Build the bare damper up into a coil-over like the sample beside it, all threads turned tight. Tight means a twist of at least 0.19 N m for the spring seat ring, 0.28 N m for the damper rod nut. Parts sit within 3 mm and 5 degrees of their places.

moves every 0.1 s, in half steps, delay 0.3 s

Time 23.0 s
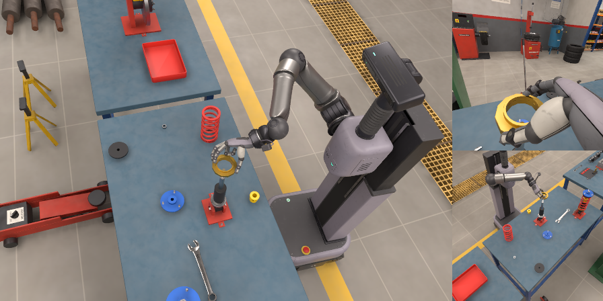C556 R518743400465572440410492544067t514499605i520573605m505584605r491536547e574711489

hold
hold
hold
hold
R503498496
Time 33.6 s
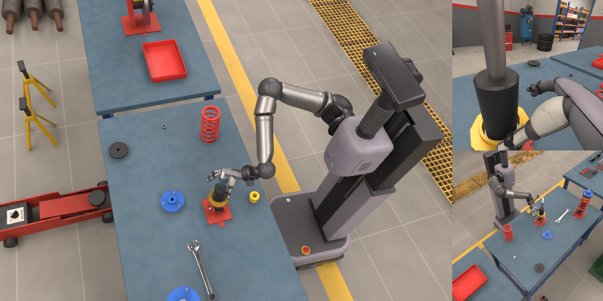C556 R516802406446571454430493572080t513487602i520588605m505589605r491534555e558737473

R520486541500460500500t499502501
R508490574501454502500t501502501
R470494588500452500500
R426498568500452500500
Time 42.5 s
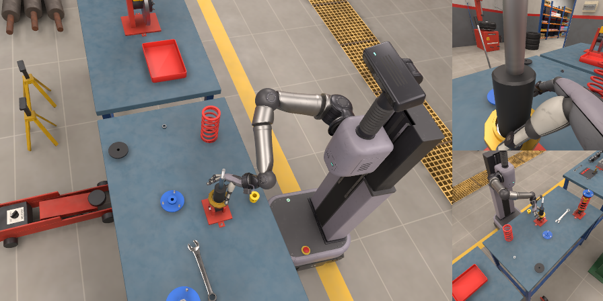C556 R516803403442571460439493579080t512487602i520588605m505589605r491534555e557745468

Rt500503500
R501496497503494501500t500503500
R505490497502478499500
R511484513500464500500t499500500
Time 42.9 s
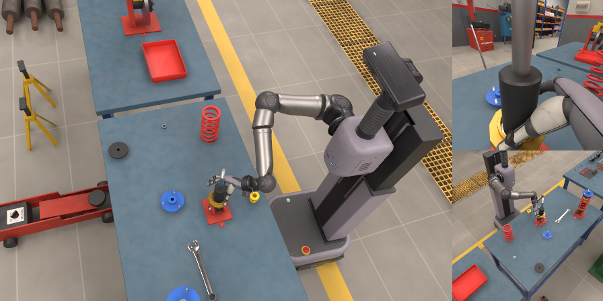C556 R516803402441571461440493580080t513488602i520588605m505589605r491534555e557745468

R520484546500456500500t499498499
R509486576500452500500t500498500e517478637
R473492589500452500500t501500501
R427498570500452500500
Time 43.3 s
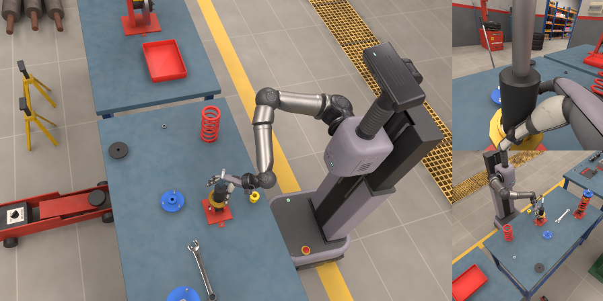C556 R517802404448571453428493569080t512489602i520588605m505589605r491534555e557741476

R391502523500452500500
R388504482500452500500
R420510460500452500500
R470512470500466500500
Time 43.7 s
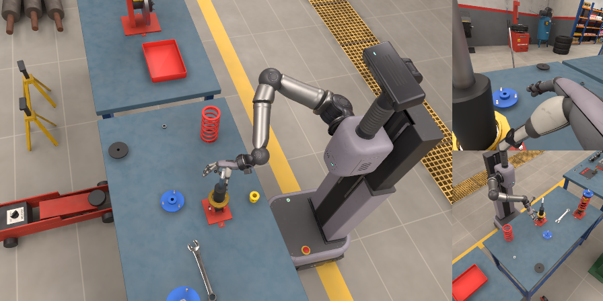C556 R509801416463571440412493547080t513489603i520588605m505589605r491534555e561740496

R522510500500494500500
R560504517498524501500
R580500516498540501500
R584500498501546502500t498497499
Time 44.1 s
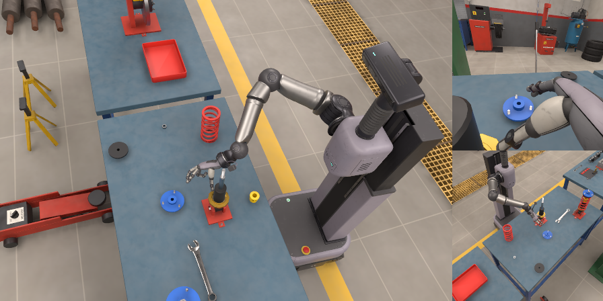C556 R499803411476571434404493527080t513489603i520588605m505589605r491534555e560741495

R578502477501548502500e480512438
R564502462500550500500t499497499
R546502448500550500500t499497499
R523502444502550499500
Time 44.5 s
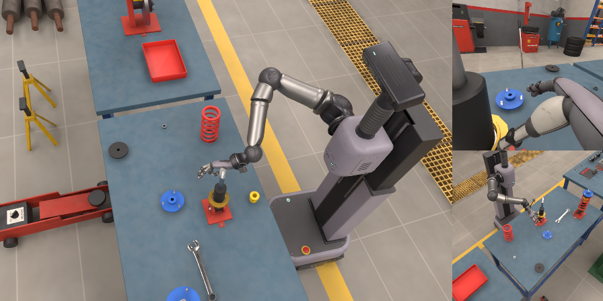C556 R512803413461571441413493550080t513491604i520588605m505589605r491534555e560741493

R504502445503550501500t500498499
R495500453500536500500
R498492470500506500500t500501500
R509486500500478500500
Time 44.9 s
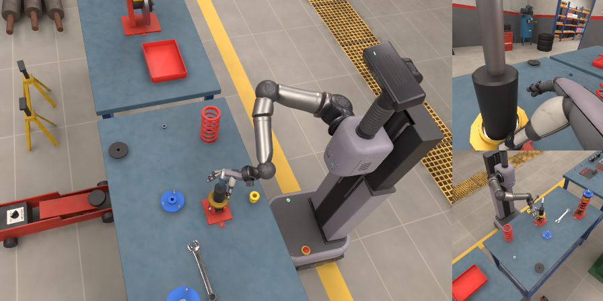C556 R517803406446571455430493572080t512487602i520588605m505589605r491534555e557744476

R519482542501460502500t500502501
R509488576501454502500
R471494590500452500500
R427498570500450500500
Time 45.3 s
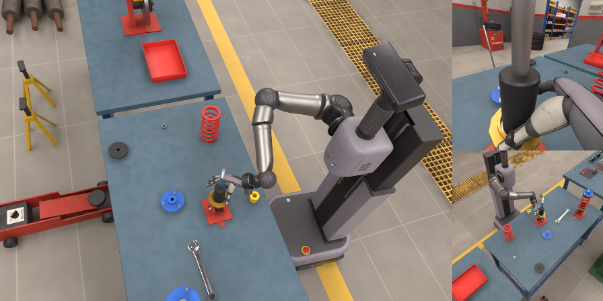C556 R517802404448571453428493569080t512488603i520588605m505589605r491534555e557743476

R391502523500450500500e518506567
R390504481500452500500e503512514
R420510460500452500500e494518492
R470512470500466500500e496514496
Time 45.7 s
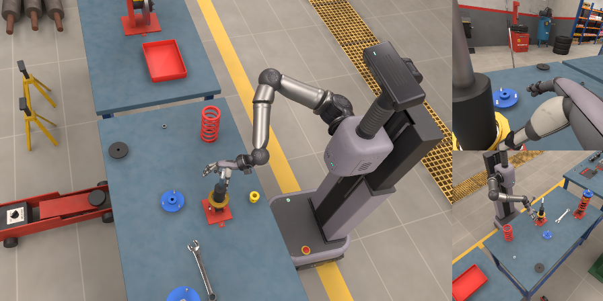C556 R509801415463571440412493546080t512489603i520588605m505589605r491534555e561741496

R522510500500494500500
R560504517500524500500
R580502518500542500500t499500500
R584502498500548500500t498497499
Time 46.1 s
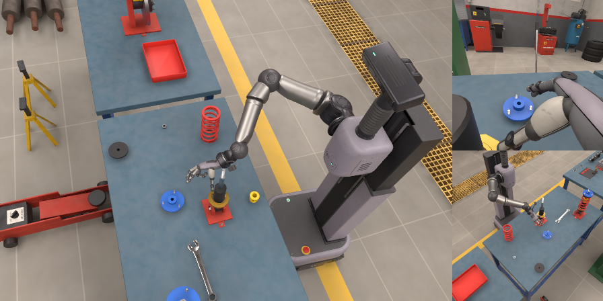C556 R499803411476571434404493527080t513489603i520588605m505589605r491534556e560742495

R578502477501548502500
R565502459501550502500t498496498
R546502448501550502500
R525502443500550500500t499497499
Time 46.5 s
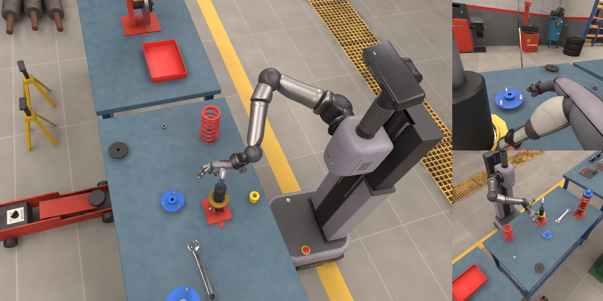C556 R512803413461571441414493550080t513491604i520588605m505589605r491534555e560743494

R504502445500550500500
R496498455
R497492472502506499500t500501500
R507484501501476502500t500501500e502490535
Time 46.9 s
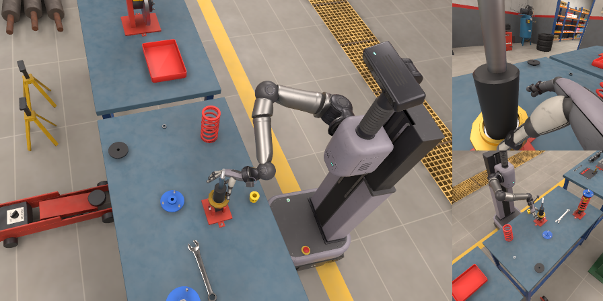C556 R517803406448571453428493569080t512487602i520588605m505589605r491534555e557744481

R520484544501460502500e507480595
R509488576501454502500t501502501e517480632
R473494589500452500500
R426498568500452500500
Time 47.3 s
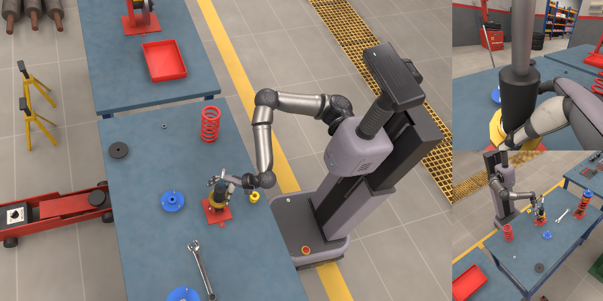C556 R516802403446571454430493571080t512488602i520588605m505589605r491534555e556745473

R391502523500450500500
R390504481500452500500
R418510460500452500500
R469510469500466500500
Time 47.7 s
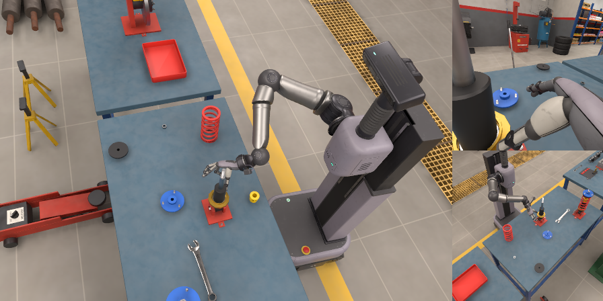C556 R509802415463571440412493546080t513490603i520588605m505589605r491534555e561742497

R522510500500494500500
R561504519500524500500e504510518
R580502518500542500500
R585502500500548500500t497496499
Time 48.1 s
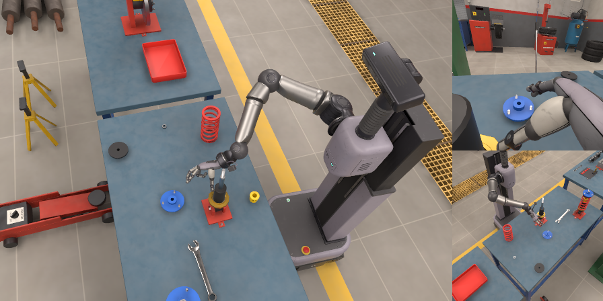C556 R500803411476571434404493527080t514490604i520588605m505589605r491534555e560743496

R580502476500548500500t497495498
R565504459501548502500t498495498
R546502448501548502500
R523504444501550502500t499497499
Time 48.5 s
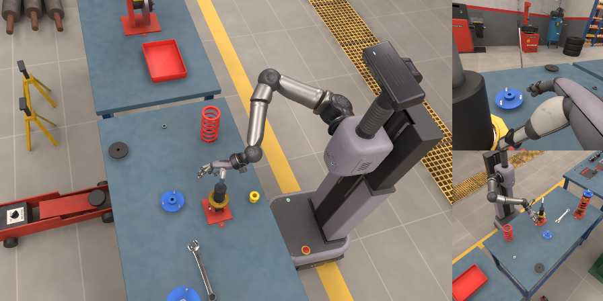C556 R512803413461571441414493550080t513491604i520588605m505589605r491534555e560744494

R504502445502550499500t498498499
R493502454502544499500
Rt498500500
R498500487501514502500t499501500
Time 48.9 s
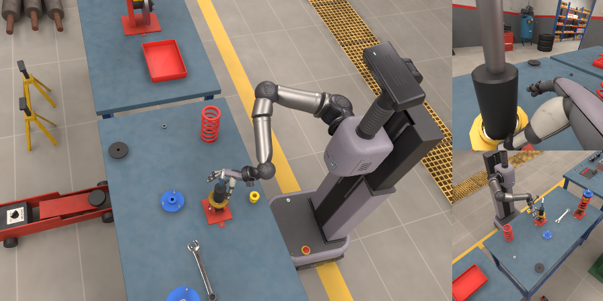C556 R517803407448571452428493569080t513488602i520588605m505589605r491534555e557746482

hold
Rt500502500
Rt500502501
R501500497500498500500t500502501
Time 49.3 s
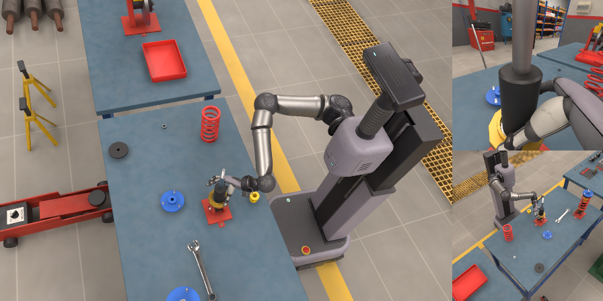C556 R515804403441571461439493579080t512487602i520588605m505589605r491534555e556748470

R505494497500486500500t500502501
R507486501500472500500
R516484528500460500500t500502500
R519484560500454500500t500501500e512476619
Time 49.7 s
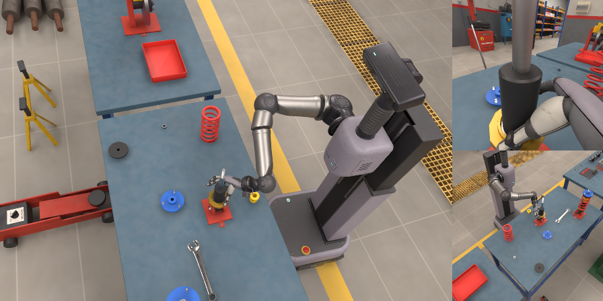C556 R516804402442571460438493578080t512489603i520588605m505589605r491534555e556748470

R493490584500452500500t501499500e524480647
R451496585500452500500e533492642
R405500547500452500500t500499500
R384504500500452500500
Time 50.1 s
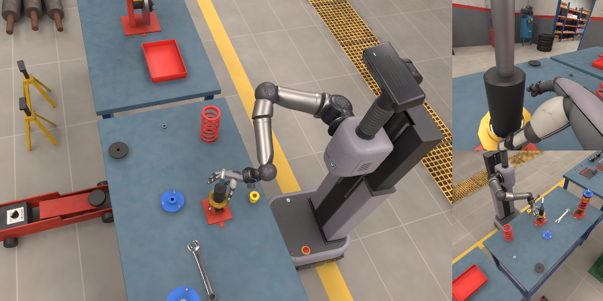C556 R518801409453571448421493561080t512490603i520588605m505589605r491534555e558744486

R402508468500450500500
R440510460501454502500
R497510486500480500500
R544506512500510500500
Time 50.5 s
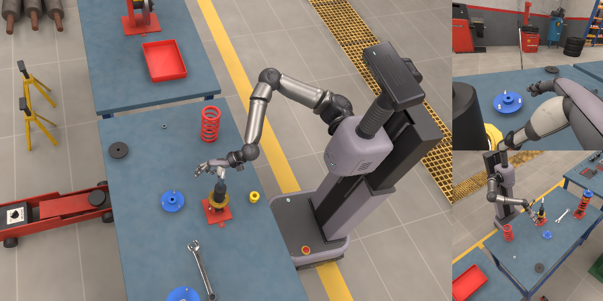C556 R504802414467571438409493540080t513489603i520588605m505589605r491534556e561744497

R572502520500536500500
R585502509500546500500e495510489
R583502488501548502500t498496499
R573502468501548502500t499495498
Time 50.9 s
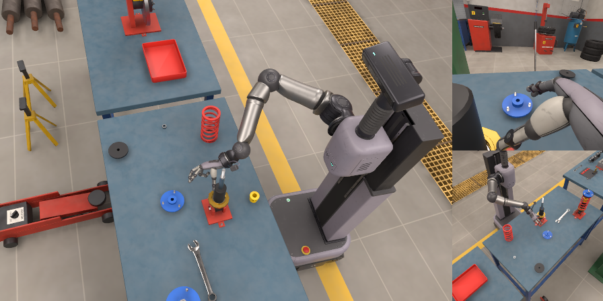C556 R503804413473571435405493532080t514492604i520588605m505589605r491534555e561744497

R553502454501550502500
R535502445500550500500t499496499
R513502445500550500500
R497500450500546500500
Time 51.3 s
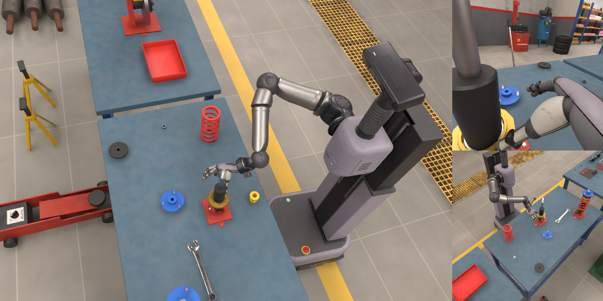C556 R516804411455571446419493558080t512489603i520588605m505589605r491534556e558746489

R496494464500520500500t500501500
R502486481500490500500
R515484522501466502500
R520486562501456502500t500501501e512478615
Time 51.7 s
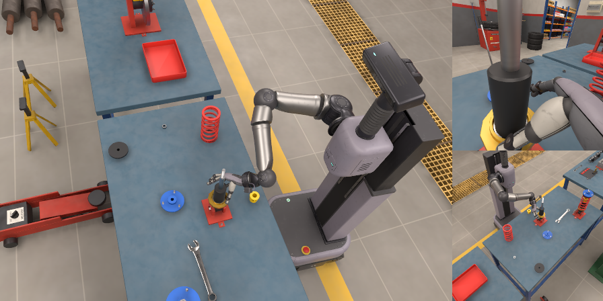C556 R516804403443571459436493577080t512487602i520588605m505589605r491534555e556749472

R491492585500452500500e524484642
R451496585500452500500
R407500546500452500500
R385502501500452500500
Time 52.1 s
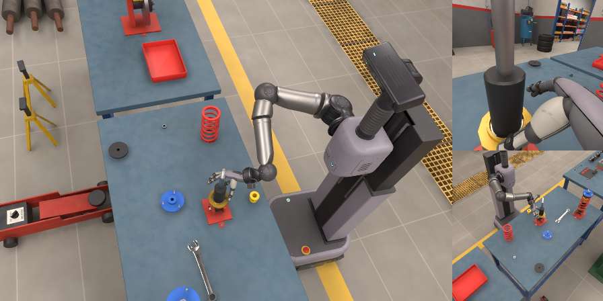C556 R518802407451571449423492564080t512488603i520588605m505589605r491534555e557746480

R402508468500450500500
R438510461500454500500
R496512484500480500500
R544506512500510500500
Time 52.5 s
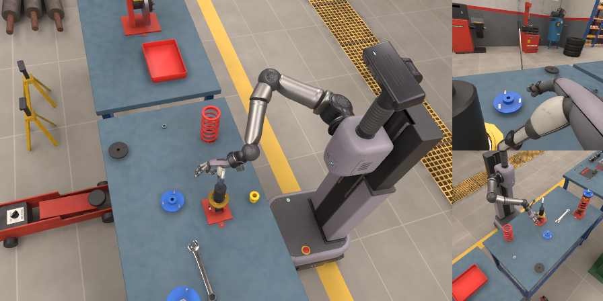C556 R502802413469571437407493537080t512489603i520588605m505589605r491534556e561745497

R575504521500536500500e503510510
R586502511500544500500e496512491
R583502488500548500500t498497499e484514454
R572502469501548502500t498496499e476514425
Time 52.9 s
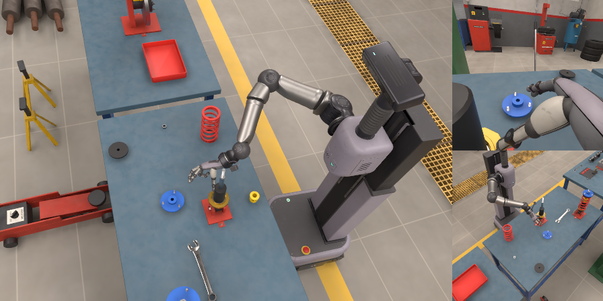C556 R503804413473571435405493532080t514492604i520588605m505589605r491534555e561745497

R553502454501550502500
R535502445501550502500
R514502444500550500500t499498499
R497502448500548500500
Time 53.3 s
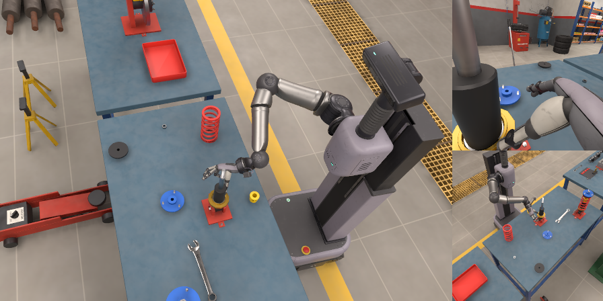C556 R516804411455571446419493558080t513490603i520588605m505589605r491534555e558747490

R492500462500536500500
hold
Rt500501500
Rt500502500
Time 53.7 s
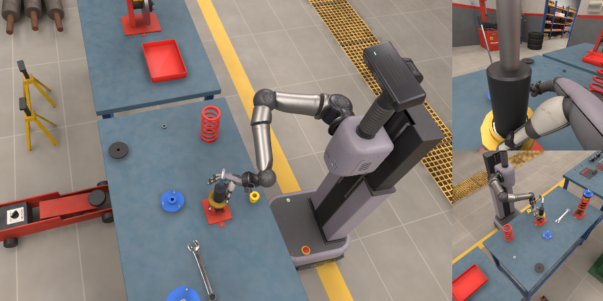C556 R516804404443571458435493576080t512487602i520588605m505589605r491534556e556750476

R502500499t500502501
Rt500503501
hold
hold
R500500500t500501500
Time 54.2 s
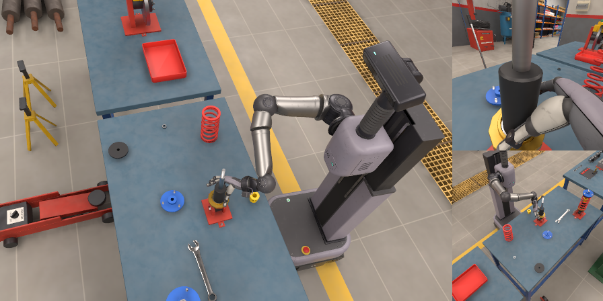C556 R516804402441571461440493579080t513489603i520588605m505589605r491534555e556751470

R500502500t500500499
Rt499499499
Rt499498498
Rt499498499
hold
Rt499499500
R504496500501496502500
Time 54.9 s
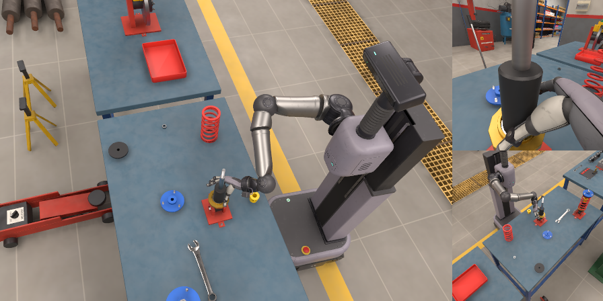C556 R515805402441571461440493580080t513486601i520588605m505589605r491534555e556751470

R513488500501484502500t498499500
R519482515503474501500
R521484547502466499500t499501501
R511490571500464500500t501503502
R486498572499464498500t501504502
R472504552500470500500e519500591
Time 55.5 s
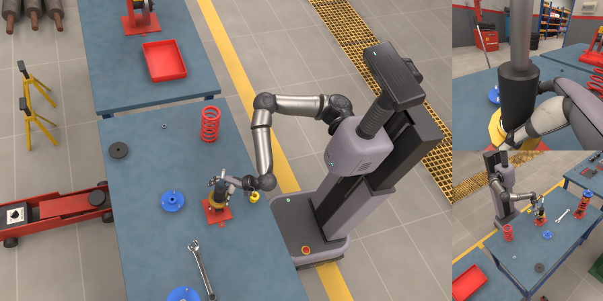C556 R517803403445571457433492574080t511485601i520588605m505589605r491534555e556748477

R474510524500480500500e512504552
R492512497500496500500e500510504
R514508475500514500500e489508461
R525504456500526500500e483512426
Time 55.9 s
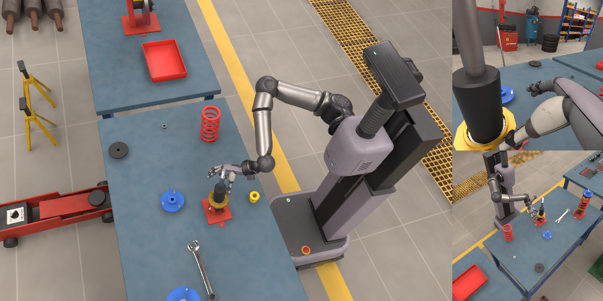C556 R516803414454571446420493559080t512489603i520588605m505589605r491534556e559747493

R523502448500534500500e483518408
R509502446500536500500
R493502450500538500500
R491498460
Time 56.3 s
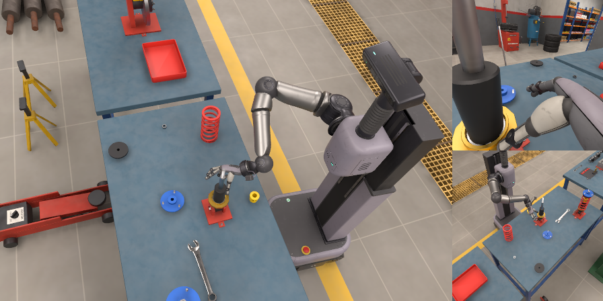C556 R517804411452571448422493563080t512489603i520588605m505589605r491534555e558748488

R501490475501504502500t500501500
R512486505501482502500
R520486546501470502500t501501500
R511490572500464500500t500500501
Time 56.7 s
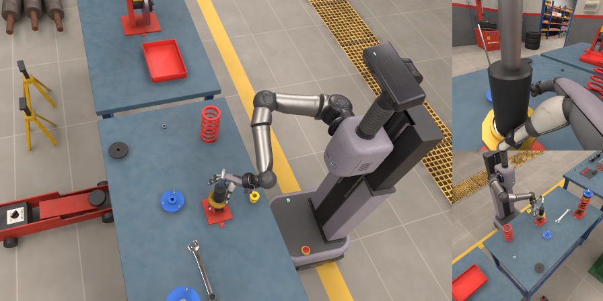C556 R516804403443571459437493577080t512489603i520588605m505589605r491534555e556751472

R486498572500464500500
R470504553500468500500
R474512524
R492512497500496500500
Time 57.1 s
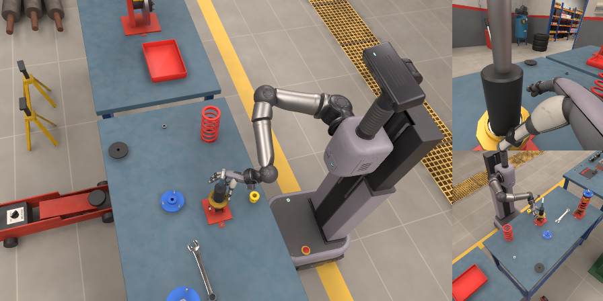C556 R518802410449571451425493566080t513490603i520588605m505589605r491534555e558747487

R516508474500514500500
R526504458500526500500e483518430
R523502446502534499500
R508502445502536499500
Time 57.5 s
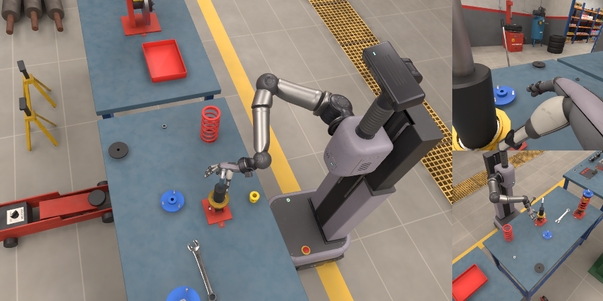C556 R515804414455571445419493558080t513489603i520588605m505589605r491534555e559747493

R494502447500538500500
R487502460501532502500
hold
R495500489501510502500
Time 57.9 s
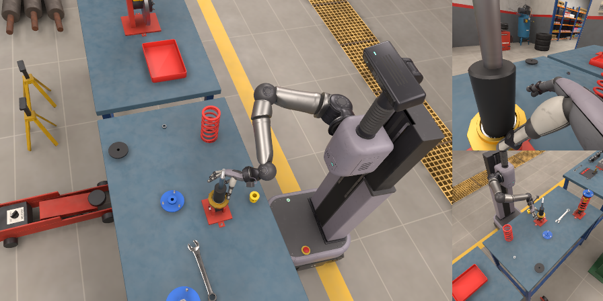C556 R517804406446571455431493572080t513488603i520588605m505589605r491534556e556750476

Rt499502500
hold
hold
R500498500t499502501
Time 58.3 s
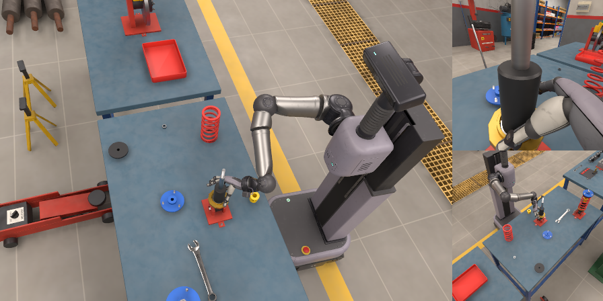C556 R516804403441571461440493579080t513488603i520588605m505589605r491534555e556751470

R500494500500496500500t499502501
R500490500500490500500t499502500
R502488499502482499500
R502488499502474499500t500501500
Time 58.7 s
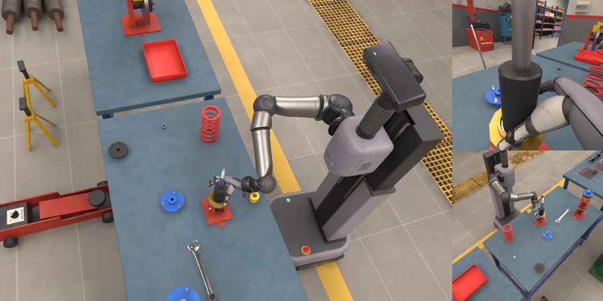C556 R516804402441571461440493580080t513489603i520588605m505589605r491534555e556751470

R504492498502464499500t500500501
R504496498500458500500
R505498497500454500500t500499500
R505498497500454500500
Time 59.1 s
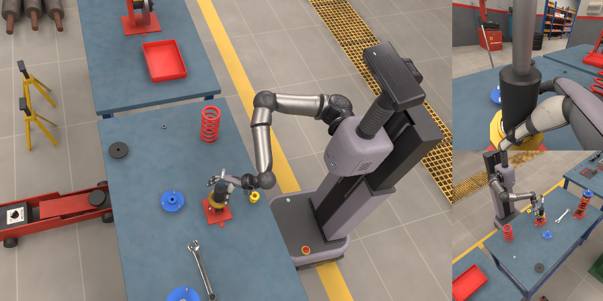C556 R516803402447571454430493571080t512491603i520588605m505589605r491534555e556749475

R505498497500454500500e509496558
R504498498500454500500
R504500498502454499500
R504500498502454499500
